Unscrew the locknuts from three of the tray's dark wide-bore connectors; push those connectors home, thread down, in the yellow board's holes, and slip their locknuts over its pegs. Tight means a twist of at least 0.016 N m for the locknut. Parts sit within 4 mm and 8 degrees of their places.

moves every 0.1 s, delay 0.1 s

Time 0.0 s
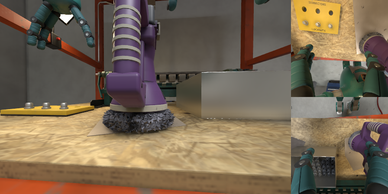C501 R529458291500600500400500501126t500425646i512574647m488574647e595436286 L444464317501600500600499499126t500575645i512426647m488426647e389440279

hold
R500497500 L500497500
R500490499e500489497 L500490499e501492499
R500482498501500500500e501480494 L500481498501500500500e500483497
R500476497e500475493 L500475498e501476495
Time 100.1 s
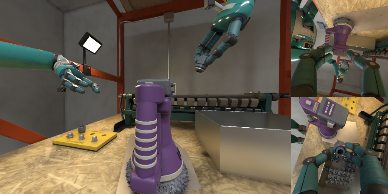C501 R540473319455587522484468593020t500481644i512521647m488516645e615455259 L455493331582545464532515593035t500527646i512475646m488474646e400479279

R463484482535458504500 L524484483474494486500
R464484484539461503500 L524480484475496487500
R464490486541463501500 L524482483474498488500
R464495487543465500500 L524483483474499488500
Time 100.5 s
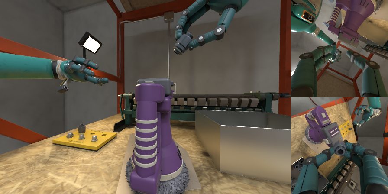C501 R523465311434569531442428537020t500482644i512521647m488516645e618459258 L465483323590513459532545584035t500527646i512475646m488474646e395486276

R465499489544469500500e502520503 L522484484476500488500
R466502491545473499500e500520504 L522484485477501488500
R469502492543477498500e498520506 L522484485480502490500
R473502493538482499500 L521488487485502492500
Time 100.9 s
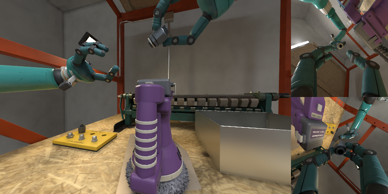C501 R508465306419546537441431458020t500482644i512521647m488516645e619468260 L475475316589482459542566563035t500527646i512475646m488474646e393495273

R480501494530488499500 L518491490491502495500
R485502496522492499500 L514494492494501497500
R491501498513496499500t500521491i500479492m500488496 L510495495
R495500499507498500500t500515494i500483494m500492498 L506498497
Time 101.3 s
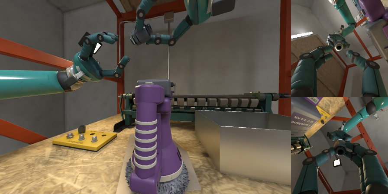C501 R499465304414532539450457425020t500482644i512521647m488516645e617475262 L482471312587470460548570552035t500527646i512475646m488474646e393499272

hold
Rm500491497
R500501500500500500500 L500500500
hold
hold
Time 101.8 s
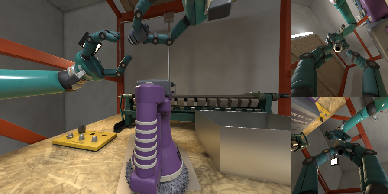C501 R498465304413530539451460423020t500481645i512521647m488516646e617476263 L483471311587470460548570552035t500527646i512475646m488474646e393499272

hold
hold
R500500500495502502500 L500500500505498497500
R500500500488504505500 L501499500512496494500
R500499500479507509500 L501498499521493491500e502504501
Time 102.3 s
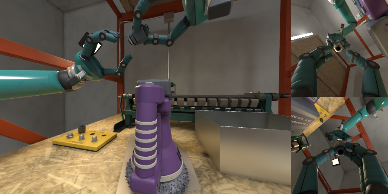C501 R498465304413530539451455426020t500481645i512521647m488516646e616476263 L483470311587470460549566557035t500527646i512475646m488474646e393500272

R501499500471510513500 L501498499529491487500
R500500500464513517500t500517493i500482493 L501497499537488483500
R500501500458515520500t500520492i500480492m500488496e500502501 L501497498542486481500
R500500500456515520500t500522490i500478491m500486495 L501497498544485480500
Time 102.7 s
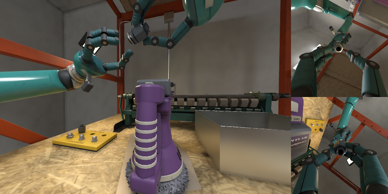C501 R498465304413530539456417466020t500481645i512521647m488516646e616477264 L484469311587470460546519586035t500527646i512475646m488474646e395503272

R500500500456515520500t500523489i500477490m500485494 L502497498544486480500
R500499500460514518500 L502496498540487482500
R500500500467511515500 L501497499533489485500
R500500500476508511500 L500498499524492489500
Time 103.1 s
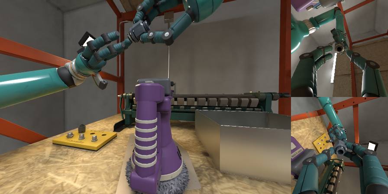C501 R498464304413530539481407530020t500481645i512521646m488516646e616478264 L484467310587470460523453585035t500527646i512475646m488474646e399510272

R500500500485505507500 L500499499515495493500
R500500500493503504500t500521491i500479492m500488496 L500500500507498496500
Rt500516494i500483494m500492498
R500500500499500500500
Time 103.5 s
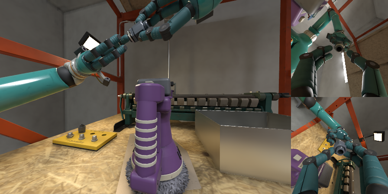C501 R498464304413530539493413549020t500481645i512521646m488516646e615479265 L484467310587470460512435575035t500527646i512475646m488474646e402513272

Rm500492497
hold
hold
R500500500495502502500 L501500500505498498500
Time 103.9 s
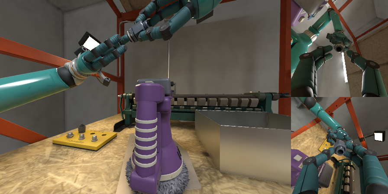C501 R498464304413530539492414550020t500481645i512521646m488516646e615479265 L484467310587470460512435575035t500527646i512475646m488474646e402513272

R500500500489504505500 L501500500512496495500
R500500500480507510500 L501500499521493491500
R500500500471510514500 L501500499529490487500
R500500500463513517500t500518493i500482493m500491497e499501500 L502500499537488483500
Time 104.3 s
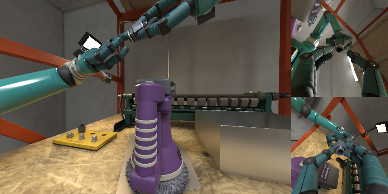C501 R498464304413530539506428569020t500481645i512521646m488516646e615480265 L484467309587470461499418558035t500527646i512475646m488474646e403515272

R500500500458514519500t500520491i500480492m500489496 L502499500542487481500
R500499500456515520500t500522490i500478491m500487495 L502500500544486480500
R500501500456515520500t500524488i500477490m500486494 L502501500544486480500
R500500500461514518500t500523489 L502500499539487482500
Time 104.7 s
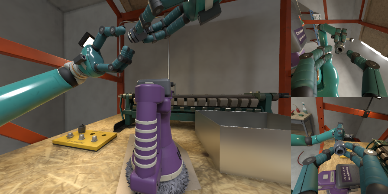C501 R498464304413530539537488592020t500481645i512521646m488516646e614481265 L485467309587470460466406496035t500527646i512475646m488474646e411521272

R500500500466512515500 L501499499533489484500
R500500500476508511500 L501499499524492489500
R500500500485505507500 L501500500516495493500
R500500500492503503500t500521491i500479492m500488496 L500500500508498496500
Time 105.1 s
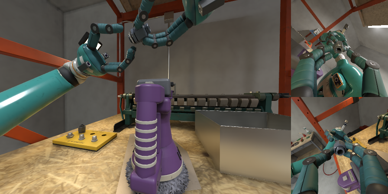C501 R498465304413530539548536580020t500481644i512521646m488516646e613484266 L486467309587470461453427451035t500527646i512475646m488474646e417525272

Rt500516494i500483494m500493498
hold
Rm500492497
hold
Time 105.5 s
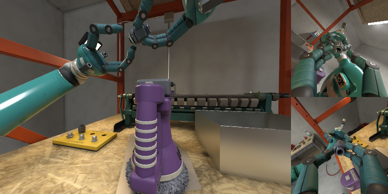C501 R498465304413531539549540577020t500481645i512521646m488516646e613484266 L485467309587470460451430447035t500527646i512475646m488474646e418525272

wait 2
L502500500499498501500
L503499499499497502500
L504498498499497502500
L506498498499497501500t500496500i500503500m500504500
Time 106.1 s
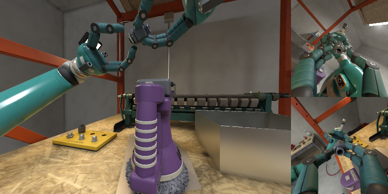C501 R498465304413531539549540577020t500481645i512521646m488516646e613484266 L486467309588471462454429447035t500527646i512475646m488474646e417525272

L505499498t500495500i500504500
L504499499t500495500m500505500
Lt500495500i500504500m500505500
Lt500495500i500504500m500504500
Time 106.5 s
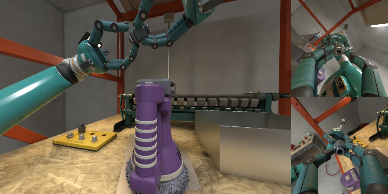C501 R498465304413531539549540577020t500481645i512521646m488516646e613484266 L488466308589471465456428447028t500523646i512478646m488478646e417526271

Li500504500m500504500
Lt500499499i500501500m500501500
Lt500496499i500501500m500502500
Lt500493498i500503499m500504499
